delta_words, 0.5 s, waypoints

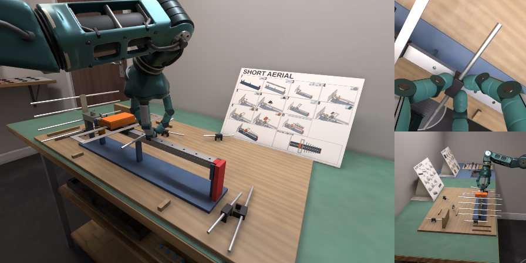R -100 183 443, 4 98 18, 87 5 -50, 13, tips 0 -19 152, 11 7 152, -11 6 150. Base. Camera 315, 2 38 93, 100 -5 0

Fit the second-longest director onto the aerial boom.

R right 1 down 6 away 2 tipnear 8 tipleft 5 close 13t500512494i494490495m499495499 B500500500
